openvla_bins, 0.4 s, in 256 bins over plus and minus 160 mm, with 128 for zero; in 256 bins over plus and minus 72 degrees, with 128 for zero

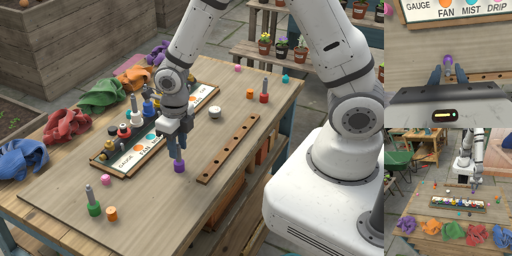R -38 56 1029, 4 80 60, 52 -53 67, 34. Base. Camera 752, -4 -80 -61

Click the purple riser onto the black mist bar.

128 130 130 128 128 128 1 128 128 128
